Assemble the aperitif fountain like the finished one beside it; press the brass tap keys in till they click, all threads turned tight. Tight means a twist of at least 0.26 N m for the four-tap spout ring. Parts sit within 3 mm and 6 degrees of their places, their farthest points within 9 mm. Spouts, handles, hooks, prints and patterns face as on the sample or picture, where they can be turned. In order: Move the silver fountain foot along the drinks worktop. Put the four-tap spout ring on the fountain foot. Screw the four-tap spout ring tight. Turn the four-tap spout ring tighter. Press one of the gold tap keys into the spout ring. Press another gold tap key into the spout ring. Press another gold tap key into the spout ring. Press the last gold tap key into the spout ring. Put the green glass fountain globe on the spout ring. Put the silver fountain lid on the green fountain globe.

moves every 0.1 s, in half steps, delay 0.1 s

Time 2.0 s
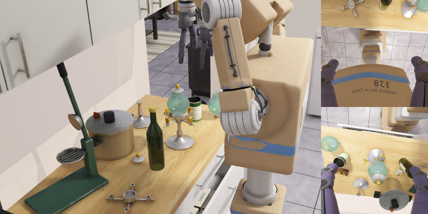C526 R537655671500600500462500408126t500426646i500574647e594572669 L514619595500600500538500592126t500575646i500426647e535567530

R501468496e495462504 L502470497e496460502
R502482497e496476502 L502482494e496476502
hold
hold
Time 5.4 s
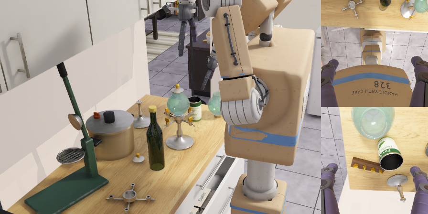C526 R545717744470595507464495407126t500426646i500574647e598637698 L514615595500600500538500592126t500575646i500426647e534561530

B498497505
B494493513
B490488522
B487484531
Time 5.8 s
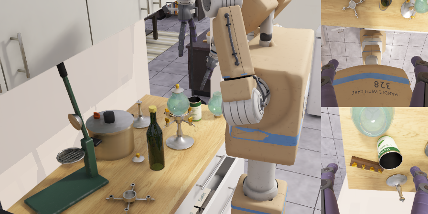C526 R541717744470595506466496406126t500426646i500574647e596637700 L515615595500600500536500593126t500575646i500426647e539561530

B483479539
B480474547
B478471553
B475467560
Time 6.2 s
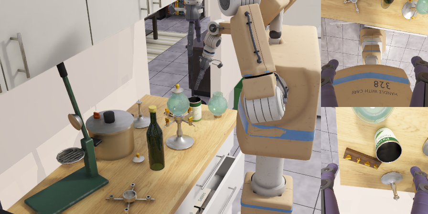C526 R530717745469595503478495403126t500426646i500574647e589637708 L522615594500600500524500597126t500575646i500426647e554561532

B473465564
B471462570
B470460572
B470459574
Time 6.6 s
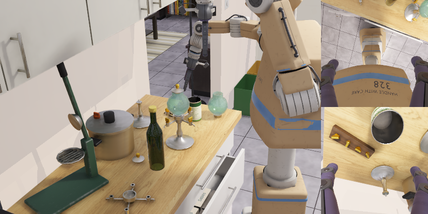C526 R512717743469595497497495400126t500426646i500574647e575637718 L532615593500600500505500600126t500575646i500426647e576561539

B469458576
B469458577
B469458575
B470460573
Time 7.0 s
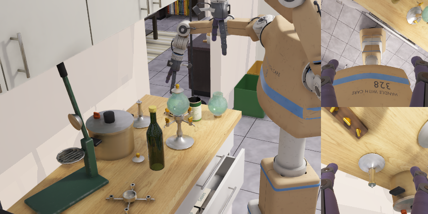C526 R491717736471595490519495402126t500426646i500574647e558637726 L544615595500600500483500599126t500575646i500426647e598561551

B471461571
R503496495 B472462568
B474465563
B476469558
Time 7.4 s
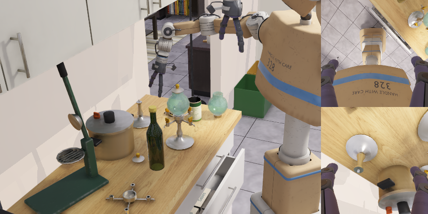C526 R473717726474595484538495408126t500426646i500574647e542637730 L554615598500600500464500593126t500575646i500426647e615561567

B479473551
B481476544
B485480536
B488485528
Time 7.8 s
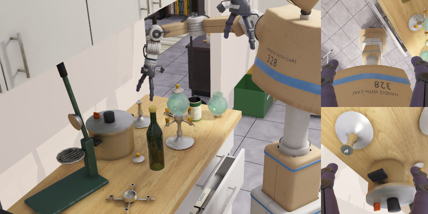C526 R462717718476595481551495414126t500426646i500574647e531637731 L560615602500600500451500587126t500575646i500426647e625561578

B492490519
B495494511
hold
hold
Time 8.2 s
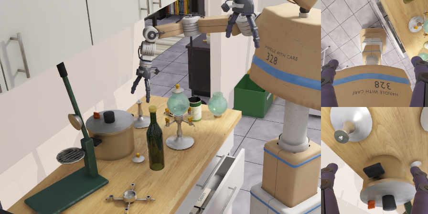C526 R459717714477595480555495417126t500426646i500574647e527637731 L562615604500600500447500585126t500575646i500426647e628561582

hold
R502496508512468508500t500512500i500488500
R498496518526438515500
R497496519531424518500t500511499i500489499
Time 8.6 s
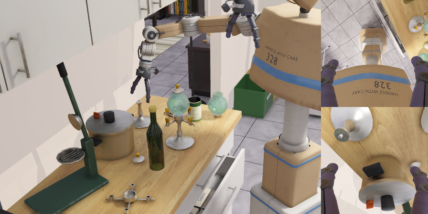C526 R458717715477595481567502426119t500432647i500567647e527637731 L562615604500600500447500585126t500575646i500426647e628561582

R498496518532422517500t500507499i500490499
R498496518533422515500t500506500i500489500
R495498518533422512500t500506500i500488500
R495498518534422510500t500506500i500488500
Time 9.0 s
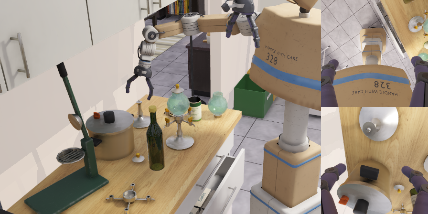C526 R457717720474596490594523475095t500443646i500554647e527635731 L562615604500600500447500585126t500575646i500426647e628561582

R495498518535420509500t500507500i500488500
R496498517535422509500t500507500i500488500
R496500517536422507500t500508500i500488500
R497502519536422504500t500508500i500488500
